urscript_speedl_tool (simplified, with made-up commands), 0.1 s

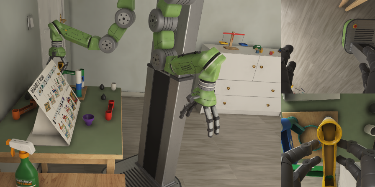R -453 528 1418, -1 100 1, -100 -1 -9, 31, tips 19 -24 145, 18 24 146, -18 24 146, -18 -23 145. L 268 476 824, 0 100 0, -58 0 81, 126, tips 18 74 147, 18 -74 147, -18 -74 147, -18 74 147. Base. Camera 688, 4 41 91, 100 -9 0

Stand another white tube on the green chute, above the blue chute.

right: speedl(in_tool([0.000, 0.000, 0.000, 0.00, 0.00, 0.00]), a=5)
right: rq_move(181)
right: set_thumb([0.000, -0.009, 0.005])
right: set_index([0.000, 0.000, 0.000])
right: set_middle([0.000, 0.000, 0.000])
right: set_ring([0.000, 0.003, 0.010])
left: speedl(in_tool([0.000, 0.000, 0.000, 0.00, 0.00, 0.00]), a=5)
left: rq_move(0)
left: set_thumb([0.000, 0.000, 0.000])
left: set_index([0.000, 0.000, 0.000])
left: set_middle([0.000, 0.000, 0.000])
left: set_ring([0.000, 0.000, 0.000])
set_base([0.000, 0.000, 0.00])
